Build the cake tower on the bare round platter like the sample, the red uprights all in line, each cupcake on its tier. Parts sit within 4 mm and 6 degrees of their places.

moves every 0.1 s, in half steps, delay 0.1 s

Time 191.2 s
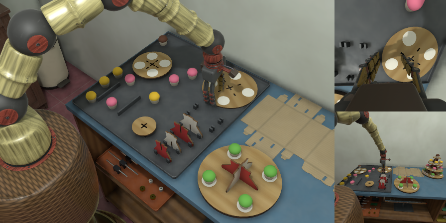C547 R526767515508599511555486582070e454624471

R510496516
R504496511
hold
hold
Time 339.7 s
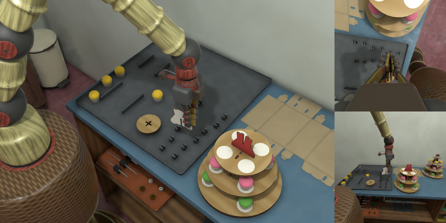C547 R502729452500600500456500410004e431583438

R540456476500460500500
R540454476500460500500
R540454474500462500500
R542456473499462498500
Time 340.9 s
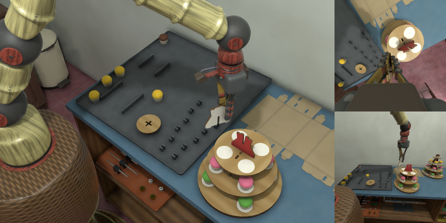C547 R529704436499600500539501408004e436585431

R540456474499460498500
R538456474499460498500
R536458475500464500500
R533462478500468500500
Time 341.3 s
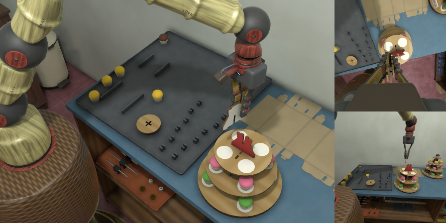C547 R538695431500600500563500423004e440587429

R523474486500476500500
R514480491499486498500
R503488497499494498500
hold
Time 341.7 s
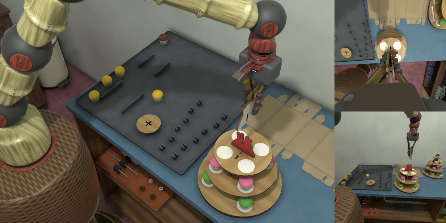C547 R543691428499600500574500433004e442589428

hold
hold
R497508499
R496520499
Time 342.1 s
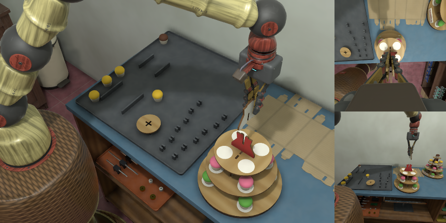C547 R543691428500600500574500433004e442589428

R494538500502500499500
R496548499501500497500
R496552499501500497500
R496548499
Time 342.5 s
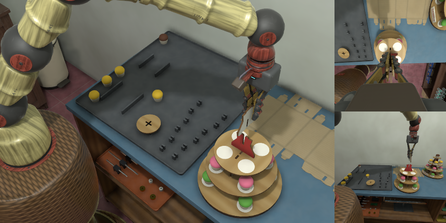C547 R543700428500600500574500433004e444591428

R496544501
R496546499
R496540499
R497528499
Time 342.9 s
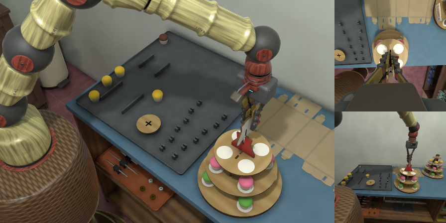C547 R542710428501600501574500433004e447594428

R498510501
R496500501
hold
hold
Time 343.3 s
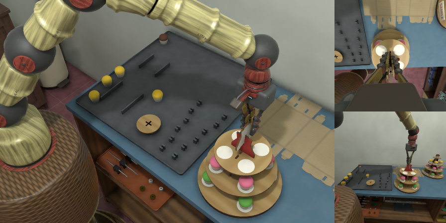C547 R542713428501600501574500433004e448594428

hold
R497498499
R496500499
R496504499
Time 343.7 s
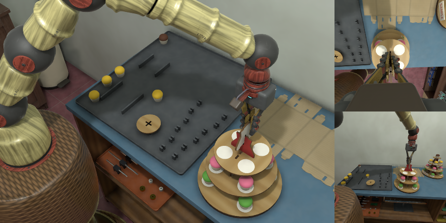C547 R542713428501600501574500433004e448594428

R496508499
R496510499
R497510499
R498504501
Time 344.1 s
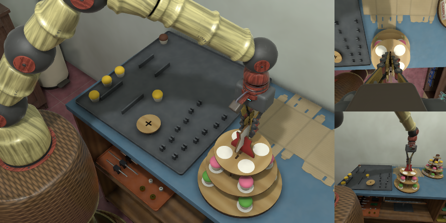C547 R542716428501600501574500433004e449595427

hold
hold
hold
R497506499
R497516499
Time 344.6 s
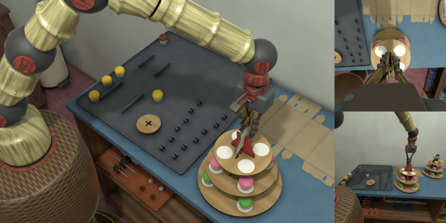C547 R542716428501600501574500433004e449595428

R497522499
R498520501
R496514501
R496510501
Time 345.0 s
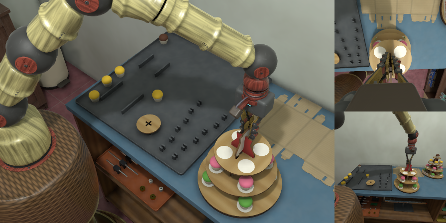C547 R543721428501600501574500433004e451597428

hold
R496502499
R497498499
R499498498
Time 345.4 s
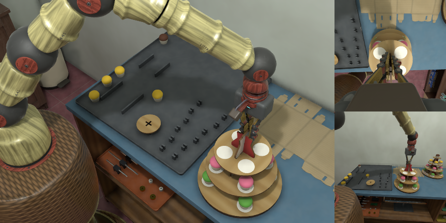C547 R542723428501600501574500433004e451598428

R501498496
R501500496
R499500498
R496500501
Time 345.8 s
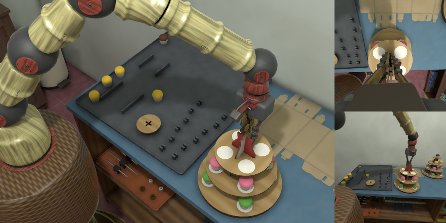C547 R543723427501600501574500433004e452598427

R495500504
R493500504
hold
R496498501
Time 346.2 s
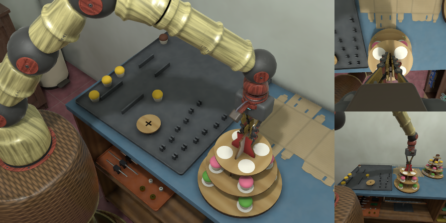C547 R543724428501600500574500433004e452598428

hold
hold
R496498501502500499514
hold
hold
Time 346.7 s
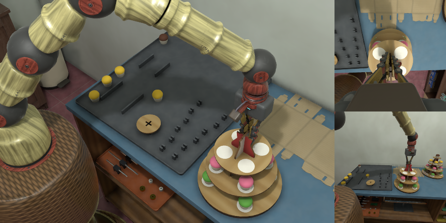C547 R543724428501600501574500433004e452598428

hold
hold
R497496499
hold
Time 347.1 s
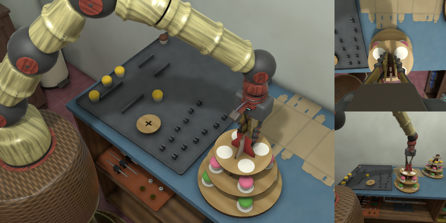C547 R543724428501600501574500433020e452598427

hold
hold
hold
hold
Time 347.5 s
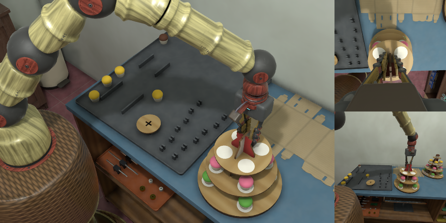C547 R543724428501600501574500433020e452598427

R498484501
R496468499
R496440499
R494418502
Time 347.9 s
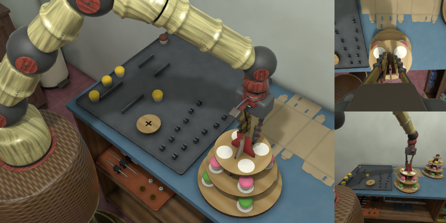C547 R542719428501600501574500433020e450596427

R492400509
R482402521500502500500
R460434545
R443476568498502501538
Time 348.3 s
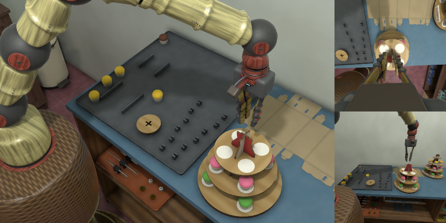C547 R539701432502600501574500432020e441588430

R434516579
R435536581
R435546577501502502500
R435548575
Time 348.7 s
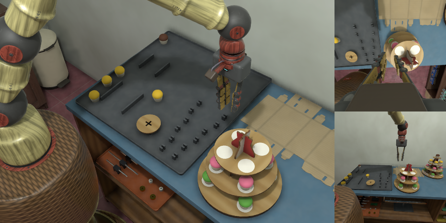C547 R526707449501600500573499432033e434584436

R435548575503502501500
R435546577
R435546577502502499500
R435546577500502500500
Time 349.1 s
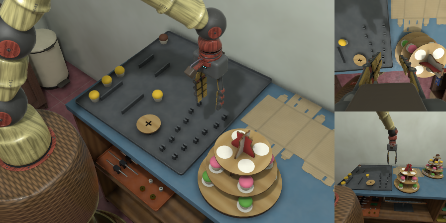C547 R513718465501600500572499431058e431584443

R435546577501502502500
R435546577
R437546576502502499500
R435546577502502499500
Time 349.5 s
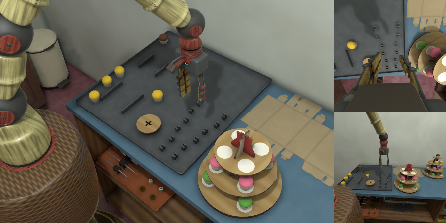C547 R500728481501600500571499430058e429585452

R435546577
R435546577501502502500
R437546576
R437548576
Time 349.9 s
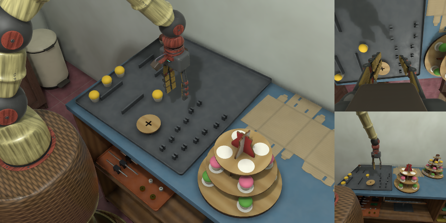C547 R487738497501600499570499429058e428588462

R437548574503502501500
R438546574
R442542571
R449538562
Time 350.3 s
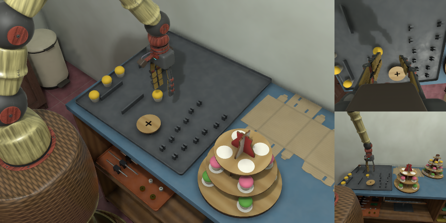C547 R474749512500600499569499428058e427593473

R464526544502502499500
R477516527
hold
R498500501
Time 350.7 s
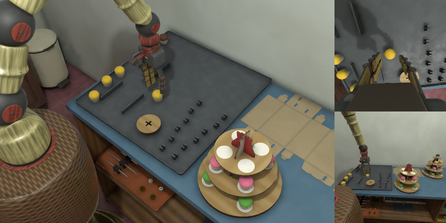C547 R469753519501600499569499427058e426596479

R501496497
hold
hold
hold
hold
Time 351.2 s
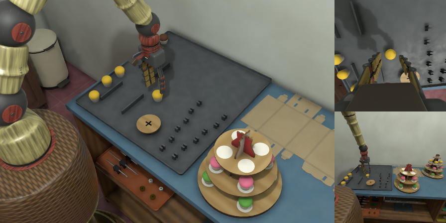C547 R469753519501600500569500427058e426596478

R501498496
hold
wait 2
R499506498
R501518497
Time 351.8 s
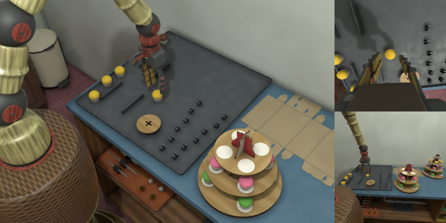C547 R469753519501600500569500427058e427596478

R501538497
R502548499501500502500
R499544498
R502528499
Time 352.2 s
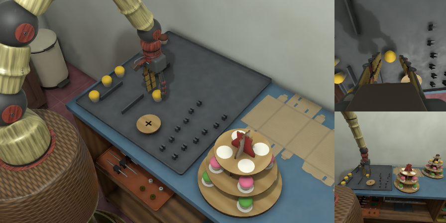C547 R469762519499600500569500427058e431602482

R499512498
hold
hold
R499496498500500500481
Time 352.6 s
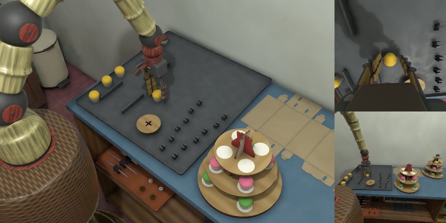C547 R469765519500600500569500427058e432603483

hold
hold
hold
hold
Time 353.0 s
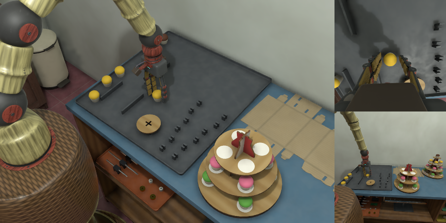C547 R469765519499600500569500427058e432603483

hold
hold
hold
hold
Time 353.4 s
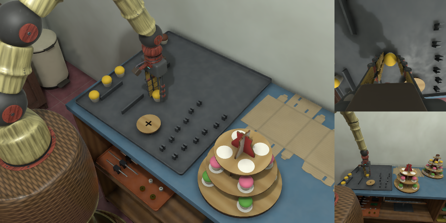C547 R469765519499600500569500427040e432603483

hold
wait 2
R499484498
R502470493
R514456472499502498500
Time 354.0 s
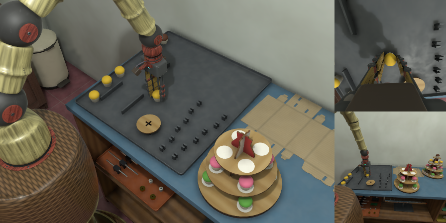C547 R469763519499600500569500427039e431602482

R528450444499506498500
R541448423500510500500
R549450409501512502500
R553450406500512500500
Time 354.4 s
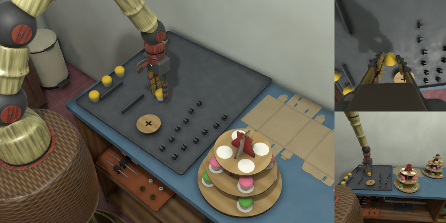C547 R476754507500600500565500424039e431595470

R551450407500512500500
R549450407497512499500
R551448409497512499500
R551448409497510499500
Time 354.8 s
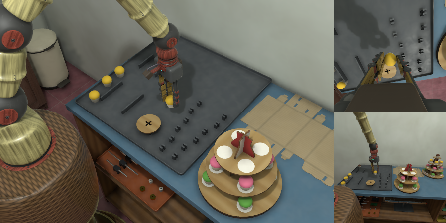C547 R487744488500600501558500419039e431589457

R551448407498510501500
R551450407498512501500
R551450409497512499500
R551448409497512499500
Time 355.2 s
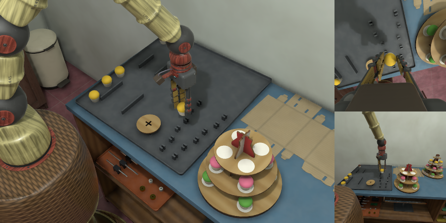C547 R498734469499600501552501414039e431586446

R549448407497512499500
R549448407497512499500
R549450409497512499500
R549450409500512500500
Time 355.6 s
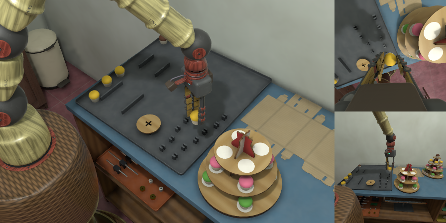C547 R508724450500600500544500410039e431584436

R549450409500512500500
R551450407497510499500
R548456410497510499500
R538494426497510499500
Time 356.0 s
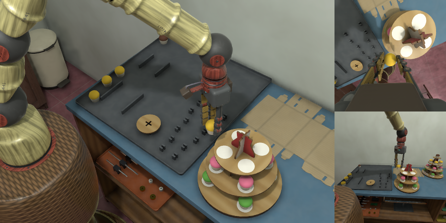C547 R519714431500600501537501407039e433585428

R528530446497508499500
R514546472498504501500
R506534492
R496516501
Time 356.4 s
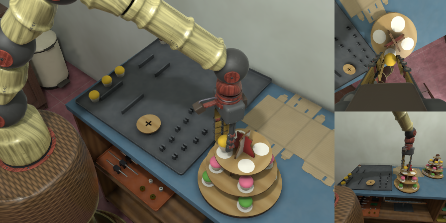C547 R525720422499600500533501406039e440589425

hold
hold
hold
hold
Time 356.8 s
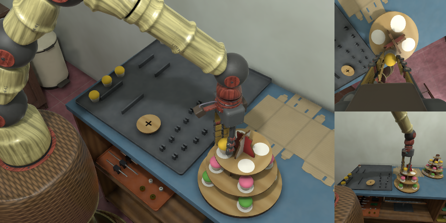C547 R525721422500600500533500406039e440589425

hold
hold
R496496501
hold
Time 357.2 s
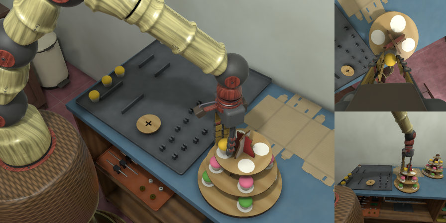C547 R525721422500600500533500406039e440589425

hold
hold
R496500499
R496504501
R496508501
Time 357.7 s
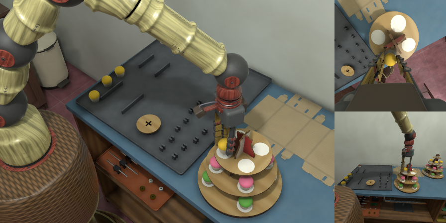C547 R525722422500600500533500406039e440590425

R498508501
R497506499
R497504499500500500512
hold
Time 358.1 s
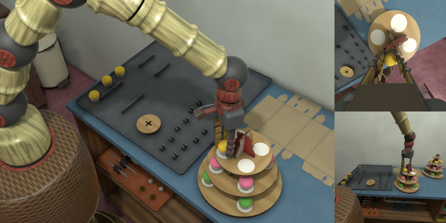C547 R525724422500600500533500406039e441590425

R496498501
hold
hold
hold
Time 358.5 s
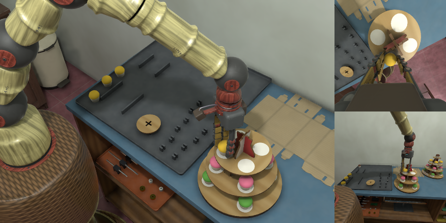C547 R525725422500600500533500406046e441591425

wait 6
R496496499
hold
hold
hold
R497484499
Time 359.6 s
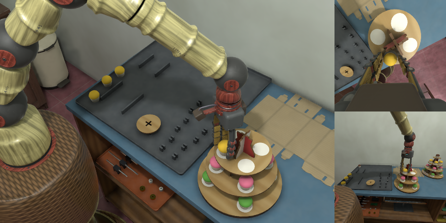C547 R525724422499600500533500406051e441590425

R496468499
R492440503
R483424512
R458434533501504497500
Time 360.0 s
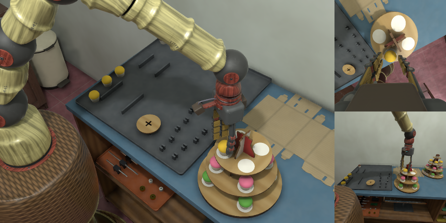C547 R523715423500600500533500406051e435586426

R434462554501506497507
R419494568501506497500
R416514571499506498500
R414526571501508497500
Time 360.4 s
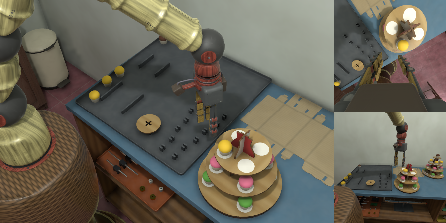C547 R509712436502600500529499404054e423579431

R416526571501508497500
R416526569501506497500
R414524569501506497500e464486525
R414524569503506497500e466486524
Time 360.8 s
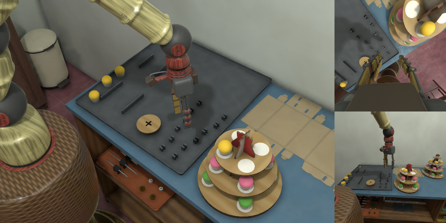C547 R491718450505600500524498403058e413576436

R416524569503506497500e469490525
R416528569503506497500e470496525
R416526571501508497500e473498526
R414526571501508497500e475498527
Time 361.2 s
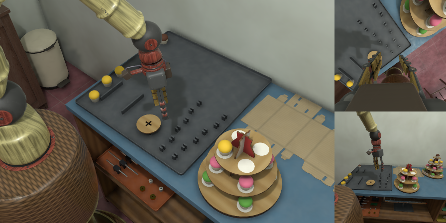C547 R474724464508600500519498402058e406574441

R416524571503506497500e479500526
R416526569503506497500e482502527
R416526569504506499500e483504531
R416526571504506499500e486508534
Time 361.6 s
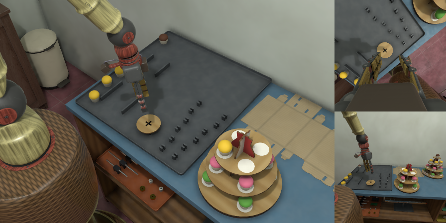C547 R457730479511599500514498401058e400574447

R416526571504506499500e486508539
R416526571501506497500e488510544
R416526569501508497500
R418526570504508499500
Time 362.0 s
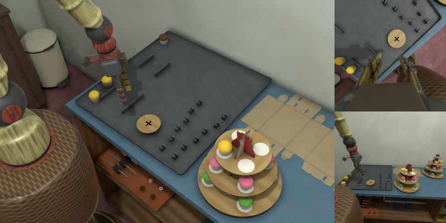C547 R440735494513599499509498400058e396575455

R418526570504506499500
R418526570504506499500
R418526570504506499500
R418526570504506499500
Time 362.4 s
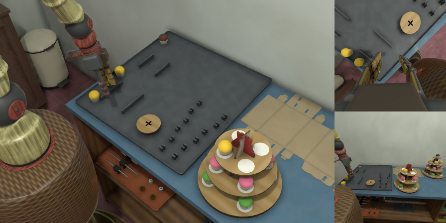C547 R422741508516599499504499400058e391580465

R419528568502506499500
R428532560502506499500
R439534550502506499500
R464532531
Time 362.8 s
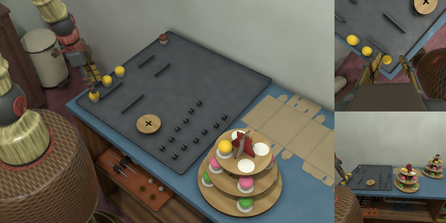C547 R407748521518598499499499400058e384586476

R487528513
R500516500
R501504497
hold
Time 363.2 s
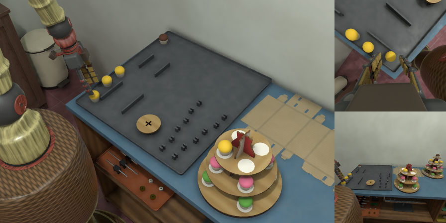C547 R405752522517598499499499400058e384589479

hold
hold
hold
R503498497
hold
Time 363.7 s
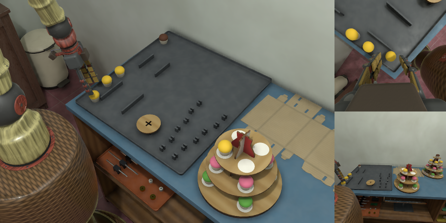C547 R405752523517598499499500400058e384589479

R503498497
hold
hold
R499506498
